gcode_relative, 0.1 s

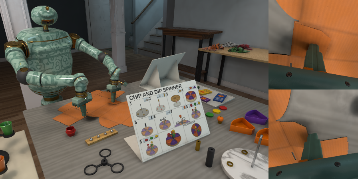R 607 -194 50, 0 -1 -100, 0 -100 1, 0. L 607 84 21, 1 -18 -98, 1 -98 18, 0. Base. Camera 1381 -859 617, -49 78 -39, 85 53 -1

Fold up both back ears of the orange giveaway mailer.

T1 G91 G1 X-0.6 Y13.4 Z6.8
M100 (base) 0.0 -0.1 -0.1
